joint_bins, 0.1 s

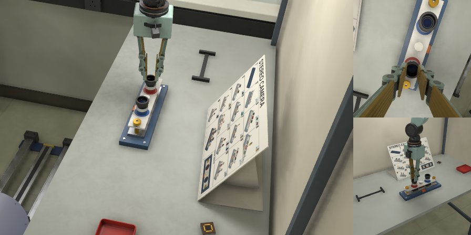R joints -31 39 111 0 29 111, 641 372 943, 0 0 -100, -99 -17 0, 27. Torso joints 165. Base. Camera 889 -829 1851, -9 74 -67, 98 19 8

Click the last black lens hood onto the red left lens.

128 128 128 128 128 128 39 128 128 128 128
